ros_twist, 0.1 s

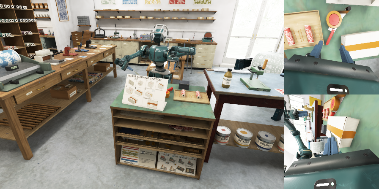R 585 -71 216, -21 89 -39, 49 -25 -83, 0. L 496 385 287, 26 1 -97, 0 -100 -1, 56. Base. Camera 2102 981 786, -77 -46 -44, -52 86 1

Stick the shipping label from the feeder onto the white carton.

right_twist: {linear: {x: -0.039, y: 0.057, z: -0.010}, angular: {x: -0.04, y: 0.01, z: -0.26}}
right_gripper: {position: 0.000}
left_twist: {linear: {x: 0.000, y: 0.000, z: 0.000}, angular: {x: 0.00, y: 0.00, z: 0.00}}
left_gripper: {position: 0.056}
cmd_vel: {linear: {x: 0.000, y: 0.000}, angular: {z: 0.00}}
